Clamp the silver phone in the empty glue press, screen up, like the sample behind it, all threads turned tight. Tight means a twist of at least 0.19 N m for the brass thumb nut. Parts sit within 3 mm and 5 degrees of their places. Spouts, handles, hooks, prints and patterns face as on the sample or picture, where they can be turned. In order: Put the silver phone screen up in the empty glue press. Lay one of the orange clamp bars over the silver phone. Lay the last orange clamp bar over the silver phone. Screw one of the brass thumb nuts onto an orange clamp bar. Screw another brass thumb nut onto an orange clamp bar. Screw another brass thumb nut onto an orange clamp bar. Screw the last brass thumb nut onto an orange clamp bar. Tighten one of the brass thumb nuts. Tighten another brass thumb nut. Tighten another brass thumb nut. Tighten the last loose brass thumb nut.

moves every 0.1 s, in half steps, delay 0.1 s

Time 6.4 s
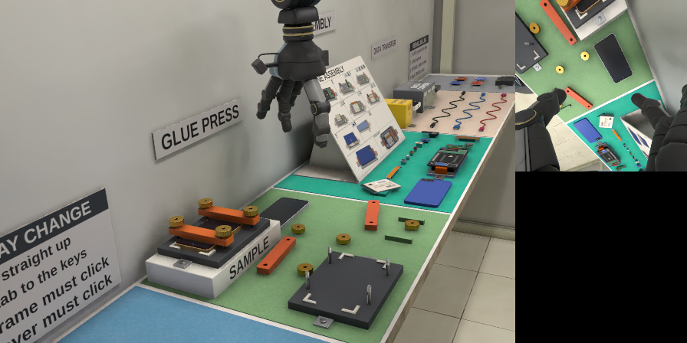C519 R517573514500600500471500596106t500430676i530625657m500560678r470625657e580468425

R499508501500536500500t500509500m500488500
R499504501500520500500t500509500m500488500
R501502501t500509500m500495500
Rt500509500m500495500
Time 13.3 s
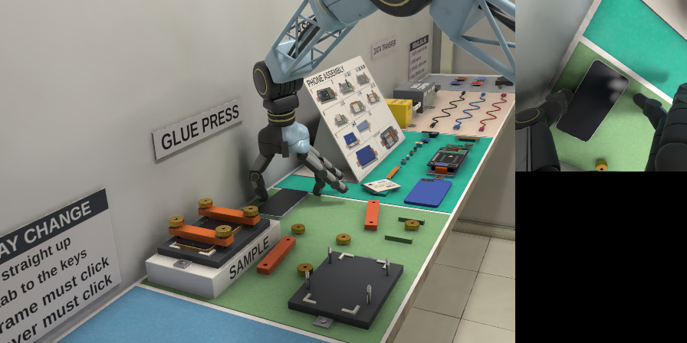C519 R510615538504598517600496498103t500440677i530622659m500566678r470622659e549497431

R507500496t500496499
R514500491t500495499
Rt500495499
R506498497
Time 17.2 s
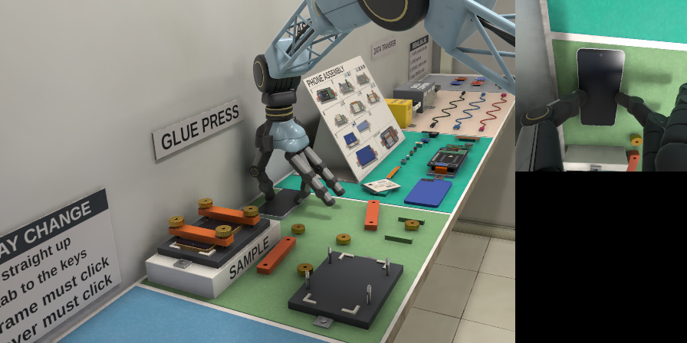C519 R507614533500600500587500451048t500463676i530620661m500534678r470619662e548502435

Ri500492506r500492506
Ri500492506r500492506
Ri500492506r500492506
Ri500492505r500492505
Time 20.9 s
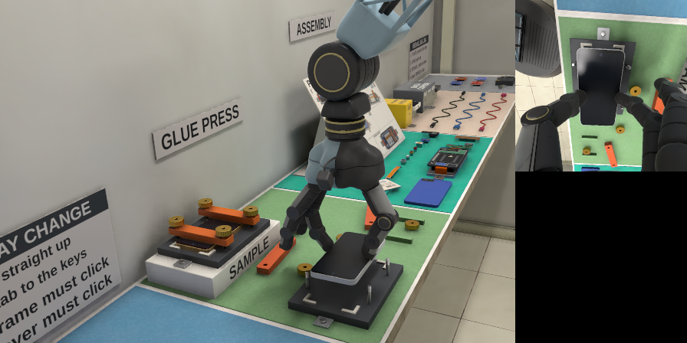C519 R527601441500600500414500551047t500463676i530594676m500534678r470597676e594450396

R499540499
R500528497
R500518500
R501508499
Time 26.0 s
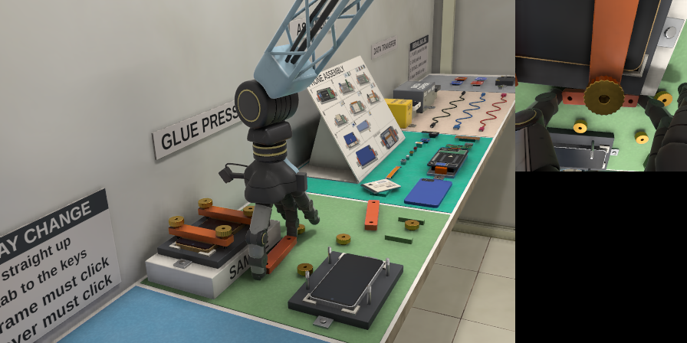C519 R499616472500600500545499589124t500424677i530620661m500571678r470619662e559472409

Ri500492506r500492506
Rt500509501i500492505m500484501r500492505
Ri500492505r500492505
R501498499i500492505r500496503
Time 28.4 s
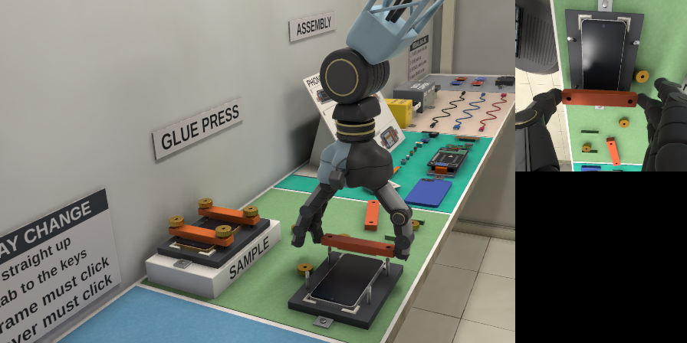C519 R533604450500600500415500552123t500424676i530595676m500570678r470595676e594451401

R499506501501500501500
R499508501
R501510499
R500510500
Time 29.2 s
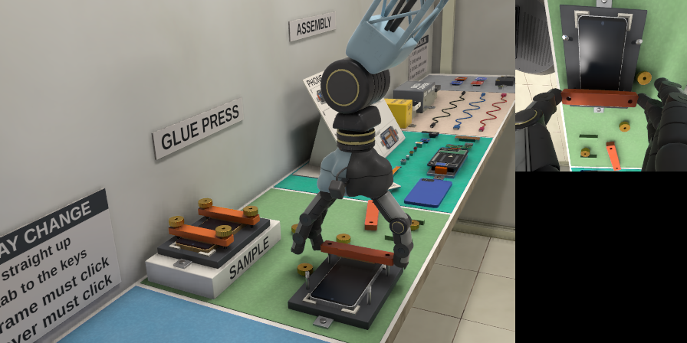C519 R532608450499600500415499552123t500424676i530595676m500570678r470595676e593452403

R501512501
R500512500
R501512499t500508501m500488501
Rt500503501m500496501
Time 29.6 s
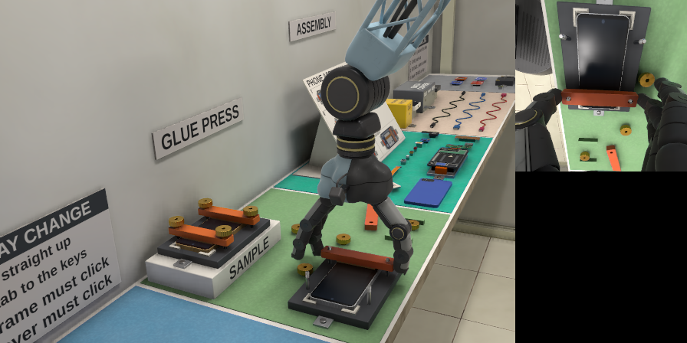C519 R532611450499600500415499552123t500424676i530595676m500570678r470595676e591453404

R500500500t500499500m500501500
R500496500
R500496500t500499500
Rt500499500m500501500
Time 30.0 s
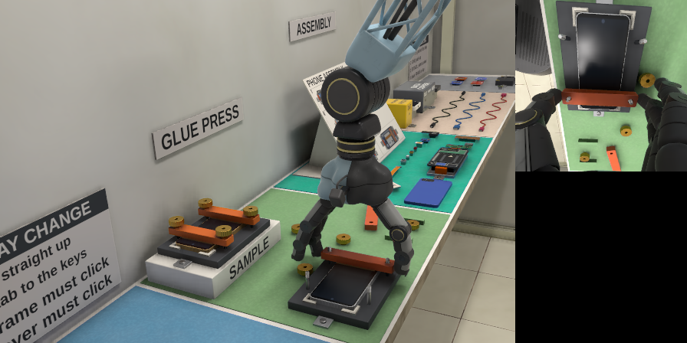C519 R532611450499600500415499552126t500422676i530595676m500572678r470595676e591454404

Rt500497501m500503500
Rt500493501i500509496m500508500r500509496
Rt500491500i500517491m500511500r500517491
Ri500518489m500508500r500521487
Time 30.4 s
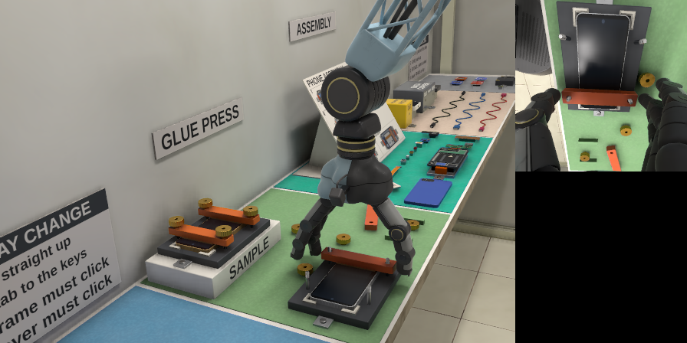C519 R533611450499600500415499552137t500417677i530600674m500577678r470600674e591453404

Rt500497499i500515490r500518487
Rt500500499i500513490
Rt500501500i500510492r500508493e493500490
Rt500502500i500507494r500505496e486500483
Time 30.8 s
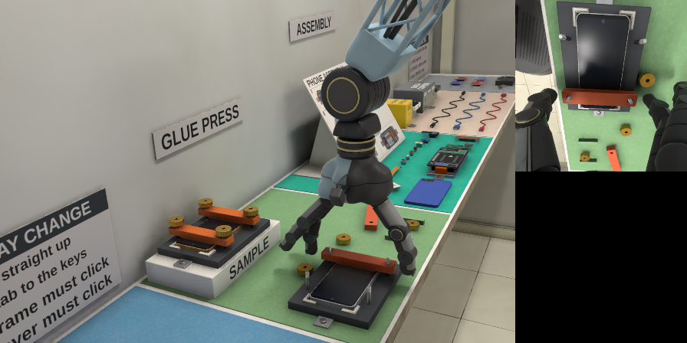C519 R533611450499600500415499552147t500413676i530619662m500583678r470620661e591453404

Re484500482
Re486500483
R501500501e486500483
Re483500483
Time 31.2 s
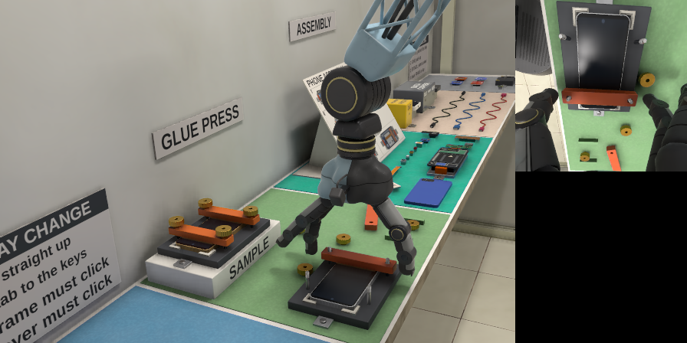C519 R533611450499600500415499552145t500415676i530624658m500583678r470625657e588453401

Re483500483
Re483500483
Re486502483
Re486502483
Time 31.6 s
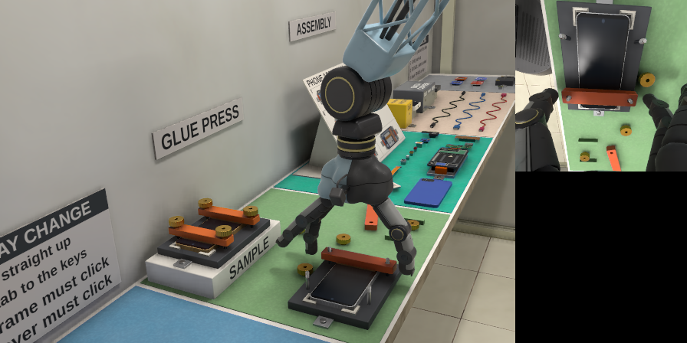C519 R533611450499600500415499552145t500415676i530624657m500583678r470624657e585453398

R503494508501492501500
R507482524501478501500
R516476544503460506500
R522482561504444507500
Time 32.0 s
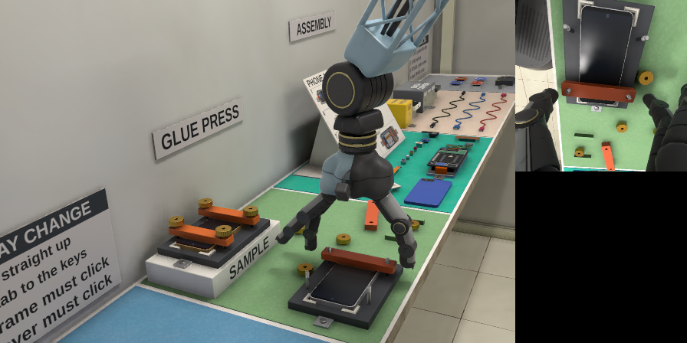C519 R534608453498600501410498543145t500415676i530624657m500583678r470624657e585453396

R526488570506434508500
R525494575506432508500
R526498573506432508500e529506545
R526500573509432508500
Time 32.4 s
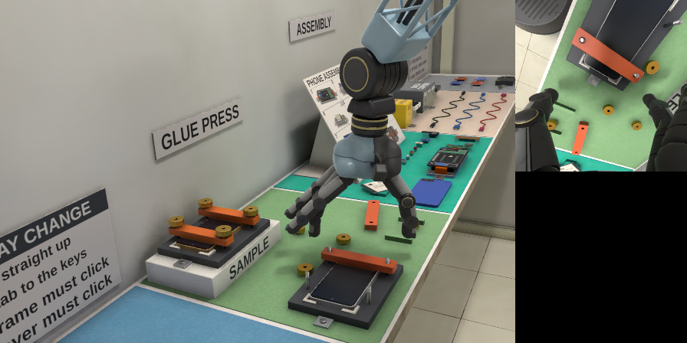C519 R538606467492600502400492498145t500415676i530624657m500583678r470624657e592453403

R526500573510432507500
R528500575513432507500
R526500576513430507500
R526502576514430508500
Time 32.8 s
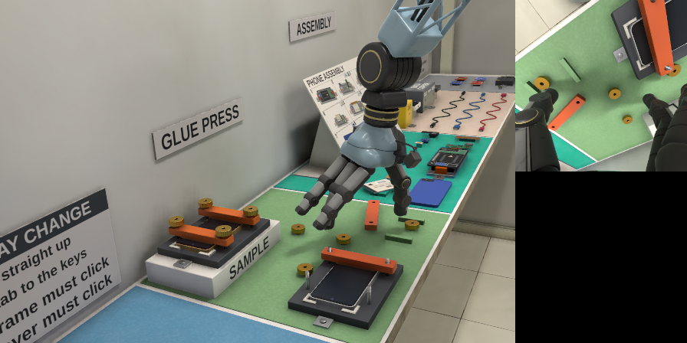C519 R544606482486599504414490451145t500415676i530624657m500583678r470624657e599455413

R528500577514430508500
R528504575516432507500
R525504569517436505500
R522508561517444505500e534520542
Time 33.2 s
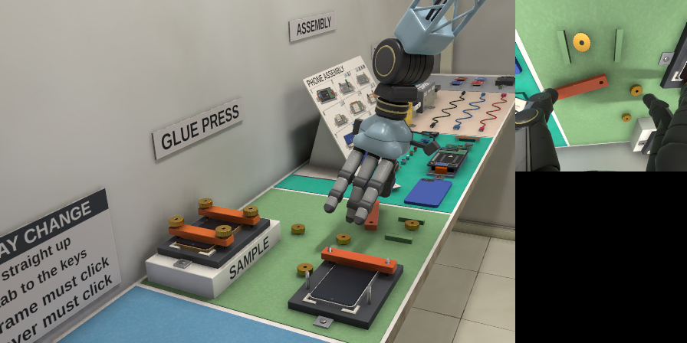C519 R549607498479598505448494415145t500415676i530624657m500583678r470624657e610459425

R516510546513458504500e515516528
R510514532509472503500e500512520
R504510515504486501500e497506509
hold
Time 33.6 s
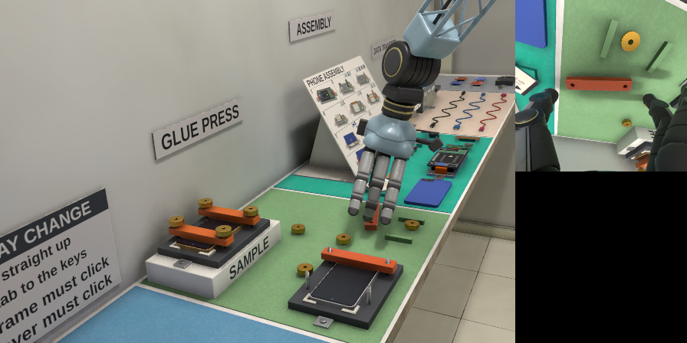C519 R552609507475597506474500404145t500415676i530624657m500583678r470624657e614462432

hold
hold
hold
R501516499
R501532499
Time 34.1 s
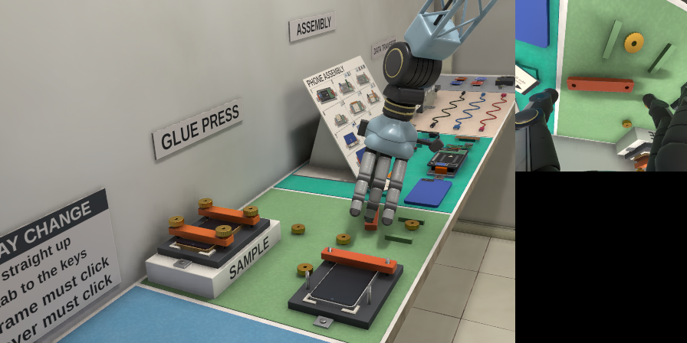C519 R552609507475597507474500403145t500415676i530624657m500583678r470624657e614463432

R501540499
R501532499
R501518499
hold
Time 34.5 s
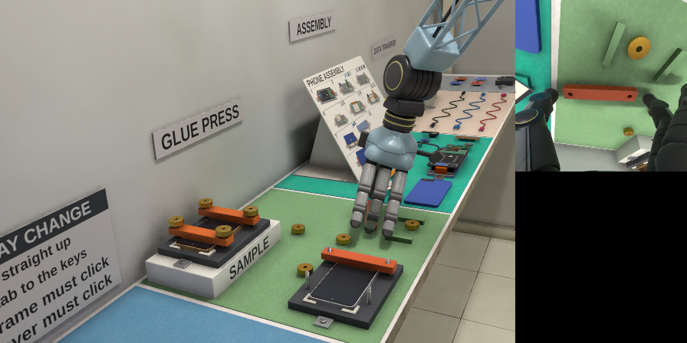C519 R552616507475597507474500403145t500415676i530624657m500583678r470624657e613465436

hold
hold
R500502500
Rt500501500m500498500
Rt500505500m500495500
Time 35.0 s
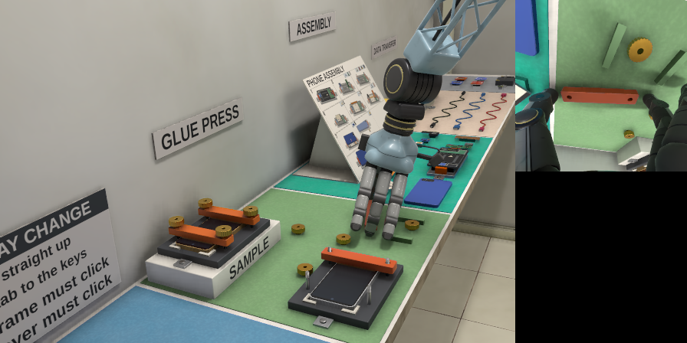C519 R552616507475597507474500403145t500415676i530624657m500583678r470624657e613466437

Rt500508500m500492500
Rt500511500m500490500
Rt500510500m500496500
Rt500503500m500495500
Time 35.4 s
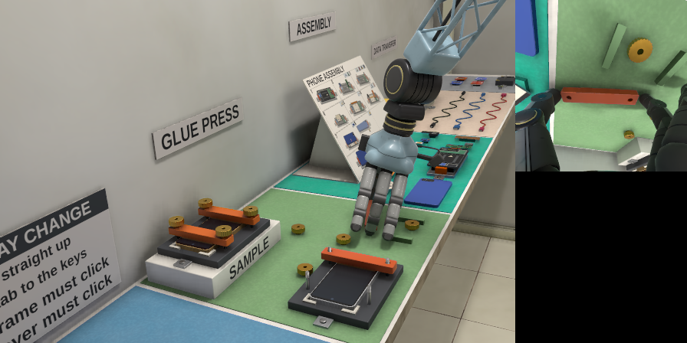C519 R552617507475597507474500403130t500422676i530624657m500576678r470624657e613466437

Rt500495500m500499500
Rt500498501i500499501m500493501r500499501
Rt500502502i500493506m500489502r500496504
Rt500508501m500486501r500493506
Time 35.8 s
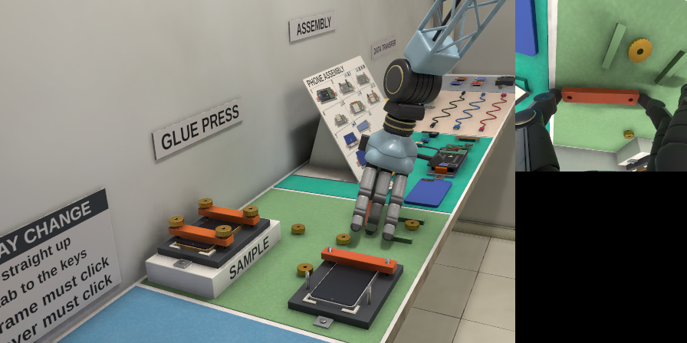C519 R552617507475597506474500403127t500422676i530624658m500572678r470624658e613466437

Rt500508501i500492506m500486501r500491507
Rt500509501i500492506m500486501r500492506
Rt500510501i500492506m500484501r500492506
R499498499i500492505r500492505
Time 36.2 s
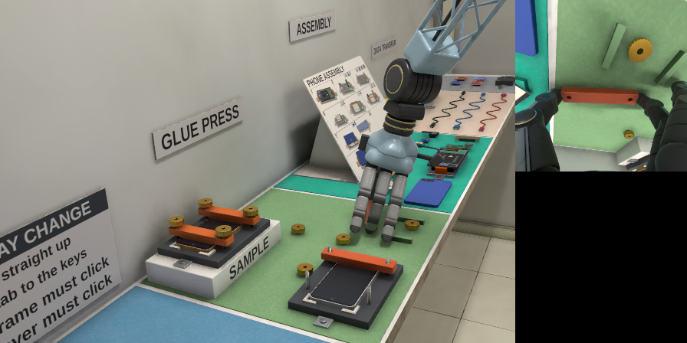C519 R552617507475597506474499403123t500424677i530614666m500570678r470614666e613466437

R499476496500502500500i500492505r500492505
R494452489500508500500i500492505r500493504
R484438465499524496500i500492505m500484501r500492504
R474438441496540493500
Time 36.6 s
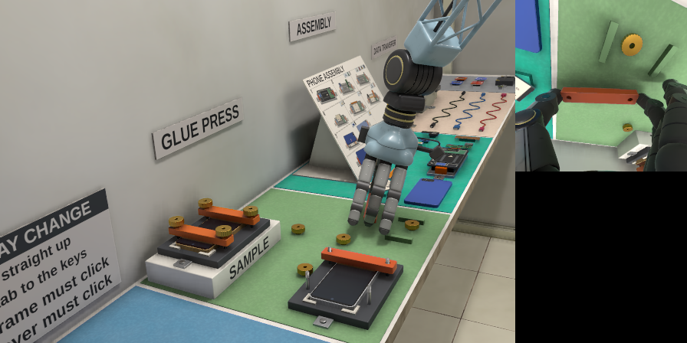C519 R552611505475597507470499405123t500424676i530604672m500570678r470605671e613463434

R468448430494548492500r500494503
R471466430494548494500r500494503
R472486431494546494500
R471494432496546493500
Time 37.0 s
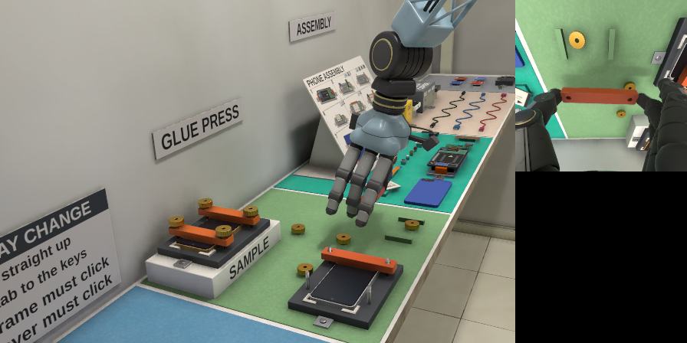C519 R545602490483598511437498422123t500423676i530599675m500569678r470596676e603454414

R471494432497546494500
R471496435499546496500
R474498435499546496500
R474500435497544494500
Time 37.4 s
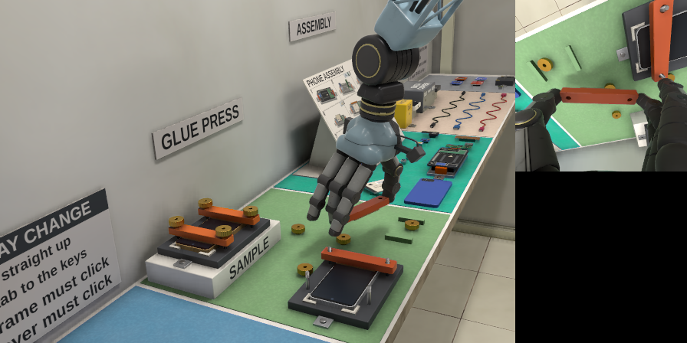C519 R540601478489598513418499443123t500423676i530599675m500569678r470595676e597452405

R472498437499544496500
R472500437501544496500
R472500437503544497500
R472498437503544497500
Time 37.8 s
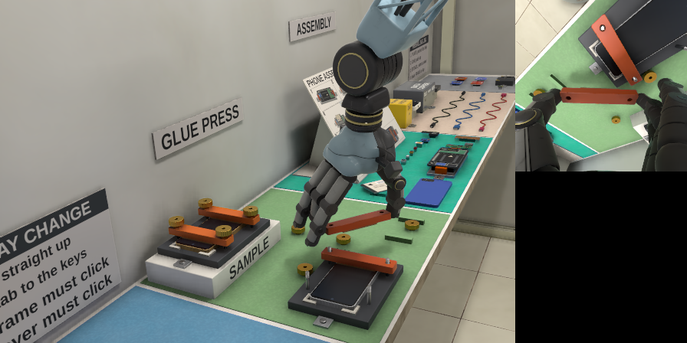C519 R535601465496599516404501472123t500423676i530599675m500569678r470595676e591451395

R474498438503544497500
R474500435503544497500
R474500438504542499500e483500466
R482500458504528499500e491500480
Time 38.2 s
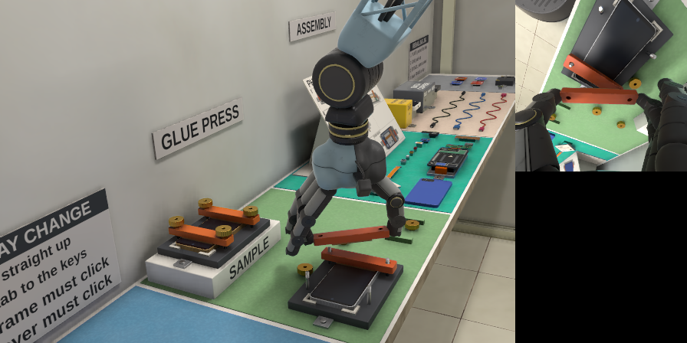C519 R529601452503598518400502503123t500423676i530599675m500569678r470595676e586450386

hold
R500500500500502500500
hold
R500498500
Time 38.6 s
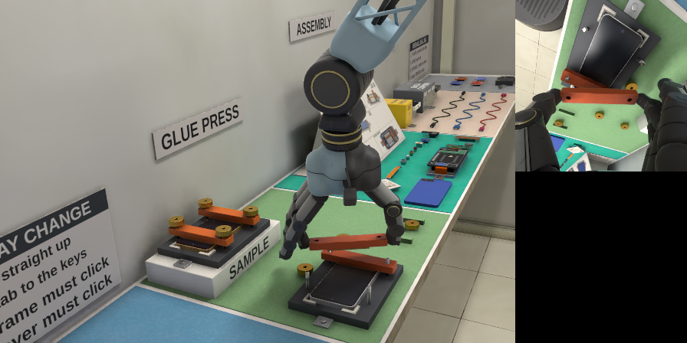C519 R528601448505598519401503512123t500423676i530599675m500569678r470595676e585450383

hold
hold
Re506500508
R500500500
Re512498517
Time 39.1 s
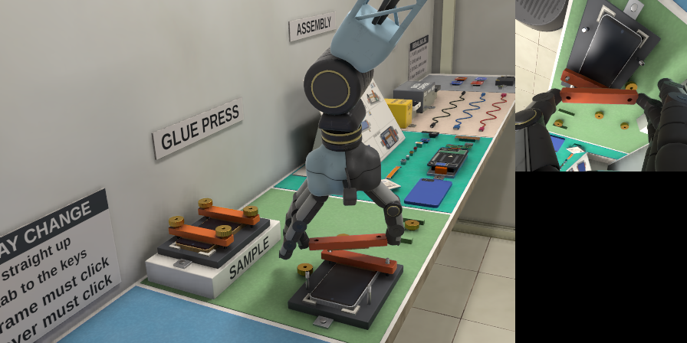C519 R528601448505598519401503512123t500423676i530599675m500569678r470595676e585450384

hold
R500500500499502501500e513498518
Re512500517
Re512500517
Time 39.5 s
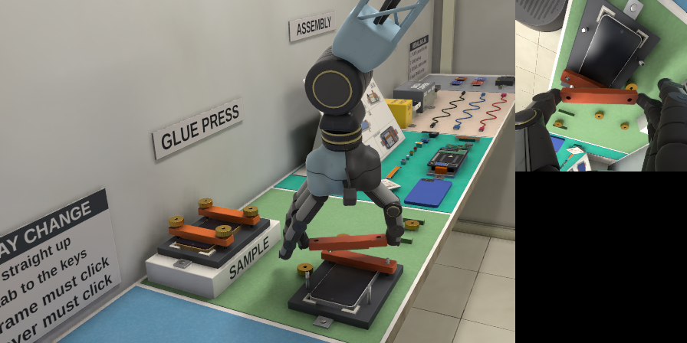C519 R528601448504598519401502512123t500423676i530599675m500569678r470595676e587450387

R500498497500502500500
R491500477503514500500e499500499
R481502456504530499500e489502489
R471504435507544498500e476504479
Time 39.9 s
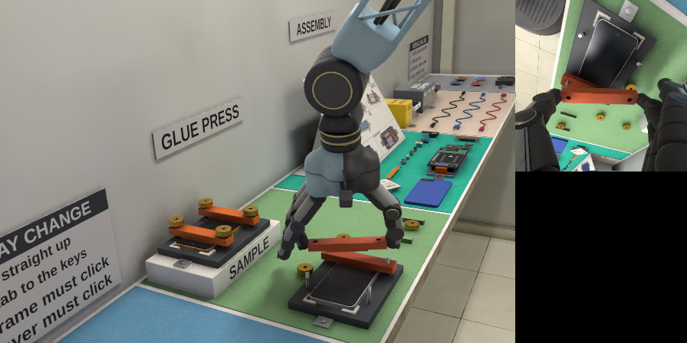C519 R526602444507598520403502522123t500423676i530599675m500569678r470595676e588450388

R468506427508550500500e467506468
R474508435507544501500e469506472
R482510455506530500500e477508486
R491506477501516499500
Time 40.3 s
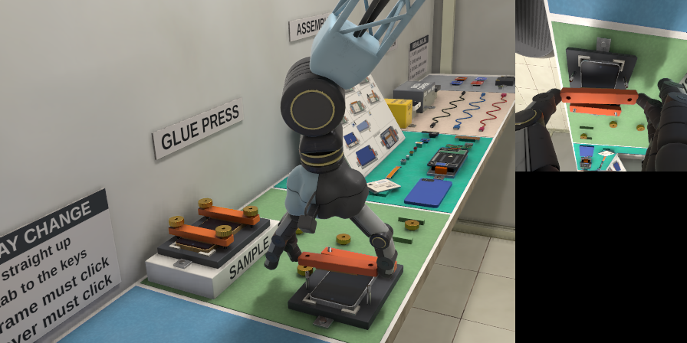C519 R521603432512597522413500549123t500423676i530599675m500569678r470595676e583451383

hold
hold
hold
hold
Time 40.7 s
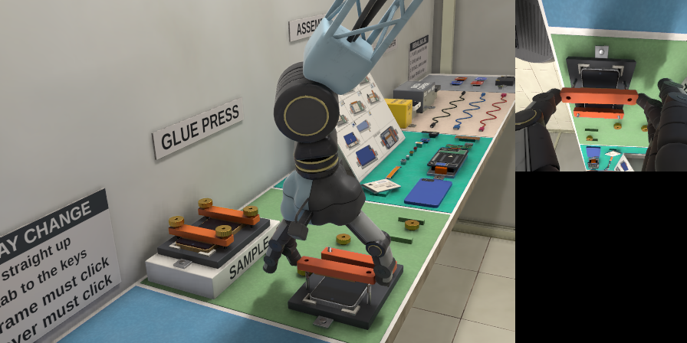C519 R520604431514597521415500552123t500423676i530599675m500569678r470595676e581452383

R500504500501500501500
R500508500
R500512500500502503500
R500510500
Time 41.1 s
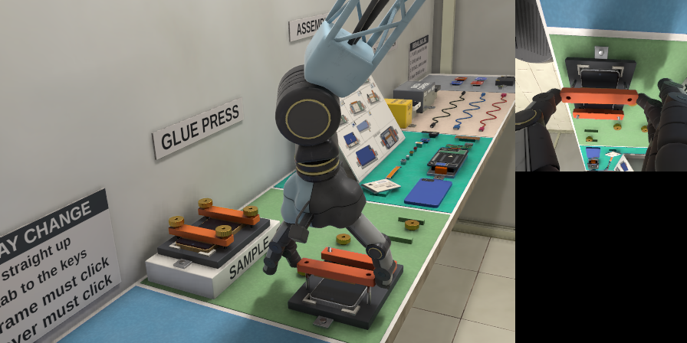C519 R520605431513597522415500552123t500423676i530599675m500569678r470595676e581452383

R503510500
R501510499
R500512500
R500512500
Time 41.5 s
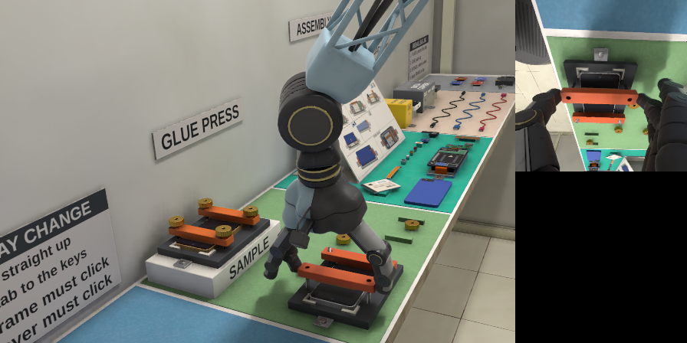C519 R520607431512597522415499553123t500423676i530599675m500569678r470595676e579453384

R500512500
R500510500
R500510500
R500510500m500487501
